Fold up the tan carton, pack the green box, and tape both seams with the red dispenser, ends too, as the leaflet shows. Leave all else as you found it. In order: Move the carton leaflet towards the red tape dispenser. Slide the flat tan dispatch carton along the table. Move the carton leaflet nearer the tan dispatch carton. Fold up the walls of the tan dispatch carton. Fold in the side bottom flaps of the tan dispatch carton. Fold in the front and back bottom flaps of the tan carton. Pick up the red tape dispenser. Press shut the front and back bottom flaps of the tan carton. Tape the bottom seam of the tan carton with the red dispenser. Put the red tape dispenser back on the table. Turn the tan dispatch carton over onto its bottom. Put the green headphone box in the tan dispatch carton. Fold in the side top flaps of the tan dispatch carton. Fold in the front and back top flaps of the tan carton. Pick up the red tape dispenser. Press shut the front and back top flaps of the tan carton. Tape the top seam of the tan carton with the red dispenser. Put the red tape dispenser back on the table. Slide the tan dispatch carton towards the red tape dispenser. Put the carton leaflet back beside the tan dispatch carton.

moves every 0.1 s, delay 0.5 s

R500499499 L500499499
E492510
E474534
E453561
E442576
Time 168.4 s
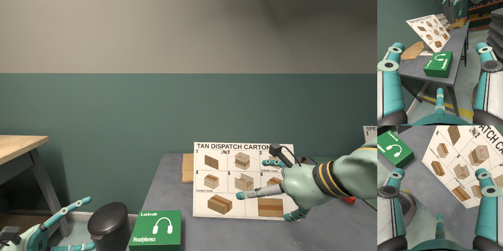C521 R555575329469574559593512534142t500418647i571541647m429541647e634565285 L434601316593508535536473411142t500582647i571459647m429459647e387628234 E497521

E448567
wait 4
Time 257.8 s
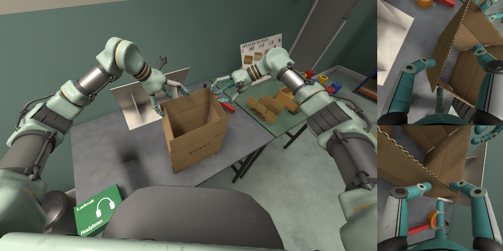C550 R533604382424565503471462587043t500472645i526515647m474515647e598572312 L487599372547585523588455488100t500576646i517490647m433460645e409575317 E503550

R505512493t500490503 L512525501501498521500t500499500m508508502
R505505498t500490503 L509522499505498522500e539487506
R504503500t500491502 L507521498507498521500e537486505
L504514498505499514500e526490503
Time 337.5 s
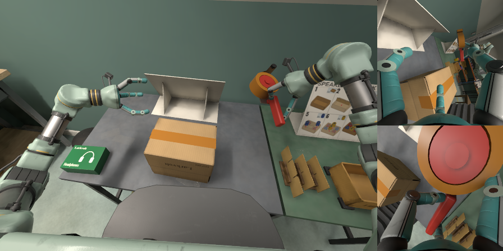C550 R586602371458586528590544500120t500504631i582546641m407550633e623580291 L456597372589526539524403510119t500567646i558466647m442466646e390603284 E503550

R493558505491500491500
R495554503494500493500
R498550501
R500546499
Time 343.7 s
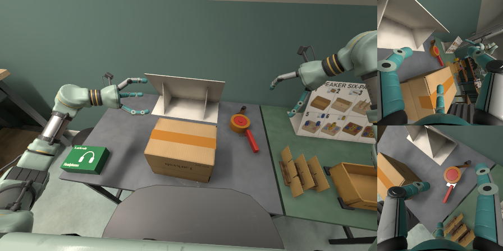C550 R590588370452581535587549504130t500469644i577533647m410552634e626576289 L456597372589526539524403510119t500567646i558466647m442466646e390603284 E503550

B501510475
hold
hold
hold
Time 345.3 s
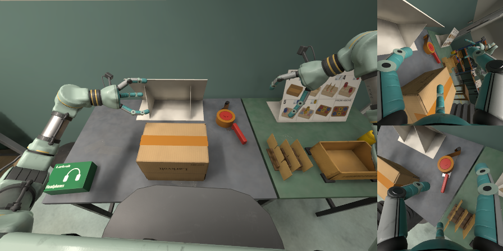C550 R590588370453581535587549504130t500469644i577533647m410552634e626576289 L456597372589526539524403510119t500567646i558466647m442466646e390603284 E503550

R484514493516469480500e486521503 L492480483462495493500
R484513492515469480500e487519502 L492483483462495492500
R484512491516469480500 L492487484462495492500
R483511491515469481500 L492492484462495492500
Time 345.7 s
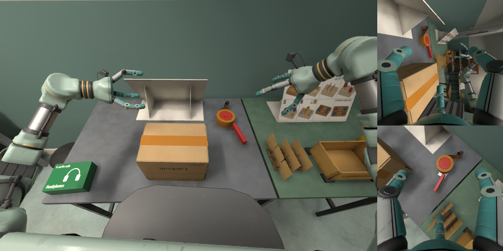C550 R586593369458583536589529535142t500423648i571541647m428541646e624580289 L454588368589532533516411544122t500569647i560466647m441466646e385596285 E503550

R483510491515469481500 L493496484462495493500
R483509491515469480500e486520500 L493500483462495493500
R483509490515469480500 L493504483462495493500
R483508489515469480500 L493509483462495492500e500506496
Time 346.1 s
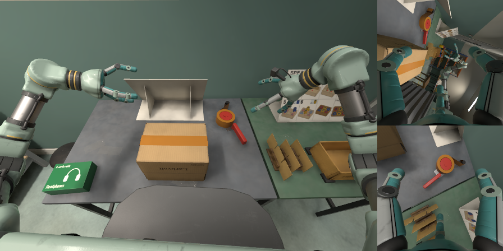C550 R580599366465586538572498569142t500418646i571541647m429541647e620588289 L452581362590537523504439579122t500569647i560466647m441466646e382589287 E503550

R483507488515469480500 L492514483462495492500e501510494
R483506488515469480500 L492517483462495492500e500511492
R482505488515469480500 L493521483462495493500
R482504487515470480500 L493525484462495493500
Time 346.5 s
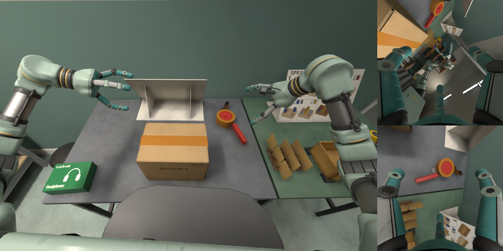C550 R575603364471586542538470587142t500418646i571541647m429541647e617594288 L449579357593536512495481598122t500569647i560466647m441466646e380586286 E503550

R482503486515470480500e487518494 L493530483462495493500
R482503485516470480500e486519493 L493533483463495492500
R482502485516470479500e486519492 L493538482463495492500
R482501484516470479500e488517492 L493542483463495492500
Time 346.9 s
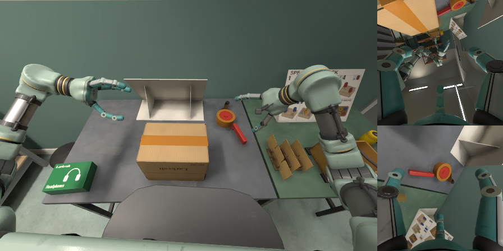C550 R569606360474584548495449586142t500418646i571541647m429541647e613601286 L446583351595530502489528595122t500569647i560466647m441466646e379588283 E503550

R482499484516470479500e489515492 L493546482462495493500
R482499483516470479500e490515491 L493550483462495493500
R481498482516471478500e490514491 L494554482462495493500
R483498482516473479500e491513491 L494554483464495493500
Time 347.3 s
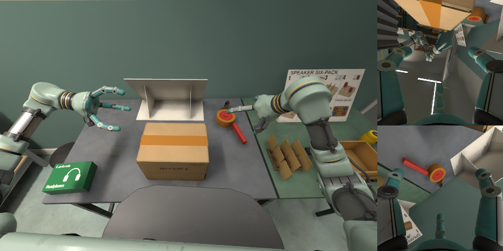C550 R562607356476581554453442566142t500418646i571541647m429541647e610607284 L444593345598521497488568572122t500569647i560466647m441466646e378592278 E503550

R488497487511481485500e494509494 L496538487475497495500
L498519493
R499498497
hold
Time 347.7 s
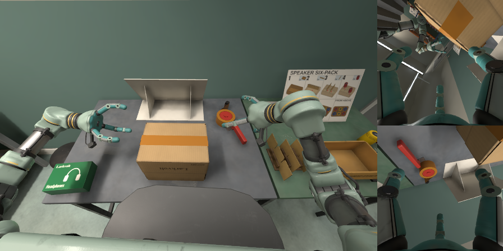C550 R556608351475576560420448532142t500418646i571541647m429541647e606612281 L441609340599510496492594533122t500569647i560466647m441466646e379598272 E503550

hold
hold
hold
R501499499
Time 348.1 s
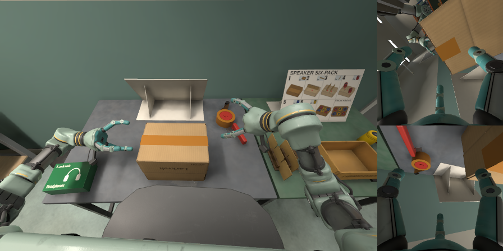C550 R551607347474572565407463503142t500418646i571541647m429541647e604616279 L439623336600501499499600500122t500569647i560466647m441466646e382604268 E503550

R502499499 L501498499
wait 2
R498513498 L504513499
R494528498 L507528500
R491540498e474534471 L510540499
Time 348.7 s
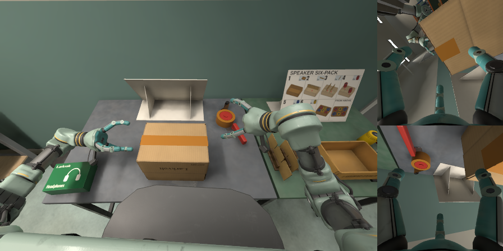C550 R551607347474572565407463503142t500418646i571541647m429541647e604616279 L439624336600502499498600500122t500569647i560466647m441466646e382604268 E503550

R491542499e473532469 L511541499
R492542499e475528469 L511541499
R492540499 L511539499
R489527498 L513527499
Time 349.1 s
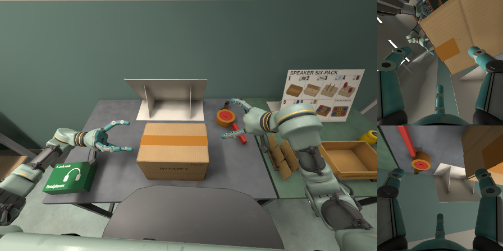C550 R551608347474572565407463503142t500418646i571541647m429541647e604616278 L439624336600502499498600501122t500569647i560466647m441466646e382604269 E503550

R486513499 L516513498
R484502499 L517502499
R483499499 L518499498
R484498499 L517498499
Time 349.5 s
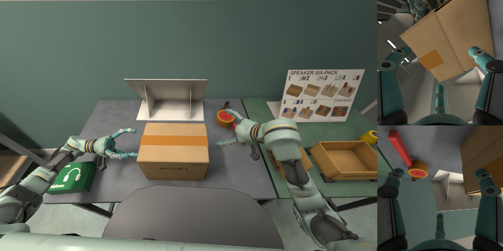C550 R548623347473572564407463503142t500418646i571541647m429541647e596627268 L442639336600501499499600500122t500569647i560466647m441466646e388610272 E503550

R485497499 L517497498
R489493499 L512492499
R495487499 L507487499501500500500
R499478499e495496516 L506477501508501500500
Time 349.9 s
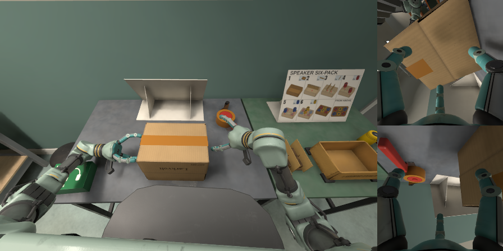C550 R543630347473572564407463503142t500418646i571541647m429541647e590631263 L447646336600501498499600500122t500569647i560466647m441466646e393613274 E503550

R503471498i503507498 L507471503516501500500
R505470498i504508497 L509469505525500500500
R506476498i504509496 L511474506531500500500m501500501
R507483498i505510496 L511479507535500500500
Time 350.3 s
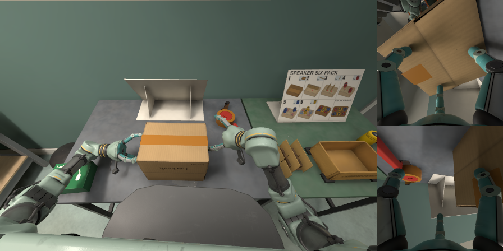C550 R538629347474572564407464503142t500418646i570537648m429541647e586632266 L452646336600502499498600500122t500569647i560466647m440465646e394615273 E503550

R508489498i506511496 L512484507537500500500
R507494498i506512496 L512489506537500499500i499499500e510506505
R507498497i506513496 L512493506536500499500e512508505
R507504497i505513496 L512498505536500499500
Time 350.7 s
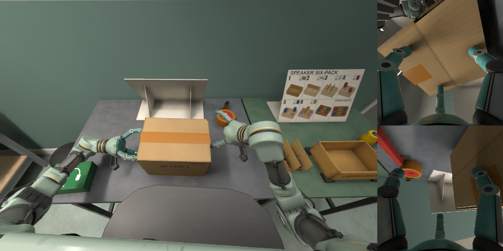C550 R539621347474572565407464502142t500418646i569534648m429541647e586629271 L454637337600501499499599515122t500569646i560466647m440465646e391613271 E503550

R507510497i505514495 L512502505536500500500
R507515497i505515495 L513505504536499500500i497501501m499501500
R507517497i505515495e498510480 L512506503536499500500
R507515497i505516494 L513505502536499499500i497502501
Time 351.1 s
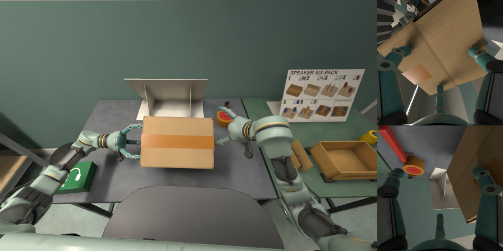C550 R542617347474572565407464503142t500418646i571535647m429541647e590627274 L456632340600501499499584555123t500569646i561465646m441465647e392614272 E503550

R506512497i505517494 L512502501537499499500i496502501m499500500
R505509497 L512499500537499499500i495503501
R506507497i506517493 L513496499537499499500i495503502
R505504497 L513493497536499499500
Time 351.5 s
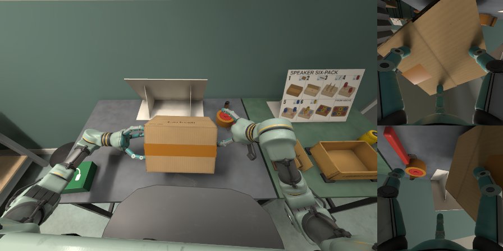C550 R545620346474572564406465502142t500418646i571536647m429541647e592628270 L459632342600501499500554584123t500569646i561464646m441465647e396616274 E503550

R505502498 L513490496536499498500i495503502
R505501498 L513490495536499498500
R505502497i507516493 L513492494536499498500i494504502
R505505497 L514495493536500498500e510510494
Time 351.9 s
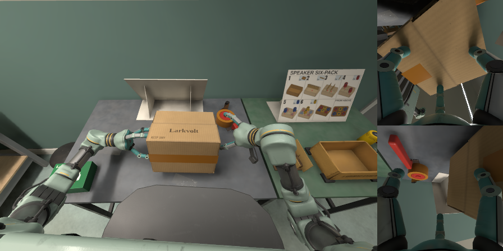C550 R548625346474572564406465502142t500418646i570539647m429541647e592630265 L462634343600501500500513599124t500569646i562464646m440466647e398617274 E503550

R505507497 L513497492536500498500i493504502
R505509498 L514499491536500498500
R505511498 L513502490536500497500
R504512498 L513504489537500497500
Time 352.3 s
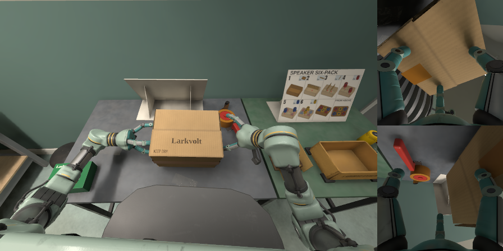C550 R551627346474572564406465502142t500418646i570540647m429541647e595629262 L465632342600501500500471596124t500569646i562464646m440465647e399619273 E503550

R504514497e495506485 L513507488536500497500i493504501
R505516497e494507484 L514510487536500497500m501502500
R505519497 L514514487536500497500
R504521498 L514518487535500497500i494504501
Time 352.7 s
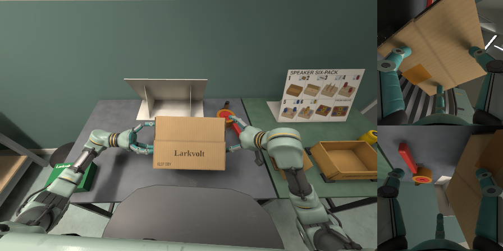C550 R554629345474572564406465502142t500418646i571541646m429541647e597630259 L468631340600501499501433575124t500569646i561465647m439465647e400621271 E503550

R503523498 L512520488532501498500m503502501
R501521498 L510519491522501498500m504502501
R499518498i504514494 L508517494m505503501
R497516499 L506516496i495503501
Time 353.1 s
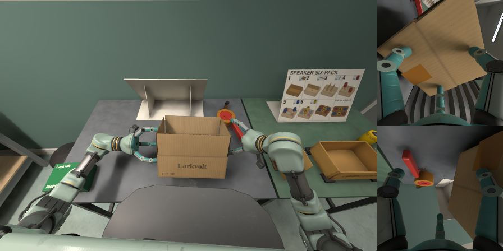C550 R557634345474572564406465502142t500418646i572541646m429541647e597631254 L470634337600500500500408540124t500569646i560465647m438465646e402623268 E503550

R497514499i503513495e490506491 L504514497i496503501m506503501
R504510499e496503492 L496509498m507502502
R513505499e504499493 L488504498i495502502m507502502
R521501499e512495493 L481500499i495502502
